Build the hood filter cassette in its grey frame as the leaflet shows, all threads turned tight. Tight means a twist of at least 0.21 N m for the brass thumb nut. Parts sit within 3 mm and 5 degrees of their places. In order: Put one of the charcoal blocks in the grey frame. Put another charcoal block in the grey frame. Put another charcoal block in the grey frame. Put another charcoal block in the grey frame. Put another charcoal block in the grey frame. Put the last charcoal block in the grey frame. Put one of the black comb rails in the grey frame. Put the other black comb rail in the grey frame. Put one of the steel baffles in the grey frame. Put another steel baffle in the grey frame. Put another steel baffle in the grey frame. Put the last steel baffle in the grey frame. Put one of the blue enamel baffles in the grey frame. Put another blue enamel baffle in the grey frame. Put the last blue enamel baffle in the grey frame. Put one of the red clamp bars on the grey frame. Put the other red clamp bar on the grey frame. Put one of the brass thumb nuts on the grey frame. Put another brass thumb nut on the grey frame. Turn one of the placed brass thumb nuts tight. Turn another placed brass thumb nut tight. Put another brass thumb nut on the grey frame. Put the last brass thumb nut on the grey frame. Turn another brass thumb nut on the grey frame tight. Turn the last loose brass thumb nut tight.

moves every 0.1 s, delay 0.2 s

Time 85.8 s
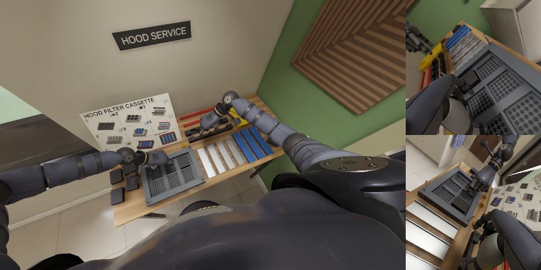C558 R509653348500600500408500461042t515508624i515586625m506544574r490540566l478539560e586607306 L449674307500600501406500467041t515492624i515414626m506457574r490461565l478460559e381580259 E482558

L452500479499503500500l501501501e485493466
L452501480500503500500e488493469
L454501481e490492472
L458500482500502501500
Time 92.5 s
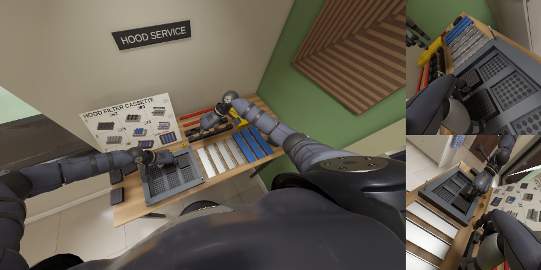C558 R509653347500600500408500461042t515508624i515586625m506544574r490540566l478539560e586607306 L456679312497600501408498461033t515486624i515422626m506455562r490458556l478458551e386584263 E482558

L500501500
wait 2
Lt501488499i500512498r500499500
L500500500500499500500t500496500i500504500
Lt500501500i500499500r500501500
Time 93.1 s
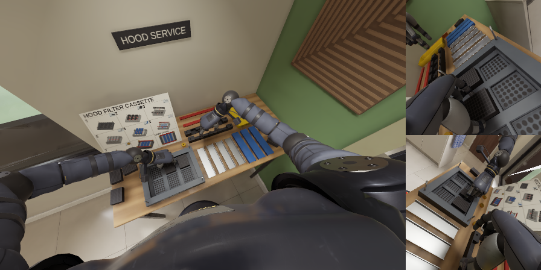C558 R509653348500600500408500461042t515508624i515586625m506544574r490540566l478539560e586607306 L456680312500600500408500461033t515486624i516422626m506455562r490458556l478458551e386585262 E482558

Lt500502500i500498500r500501500
Lt500503500i500497500
Lt500504500i500496500
Li500496500m500500501
L500499500t500501500m500501505r500502503l500501501
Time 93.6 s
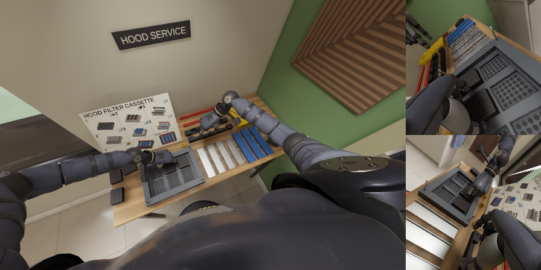C558 R509653347500600500408500461042t515508624i515586625m506544574r490540566l478539560e586607306 L456680312500600500408500460037t515489625i515419626m506455562r490458556l478458551e385584262 E482558

L500492500m500501506r500501506l500502505
L500482500m500500506r500501505l500501504
L499472501500501500500m500500506r500500503l501501506e492481501
L498467504500503500500t500501500i500499500m500501505r500500502
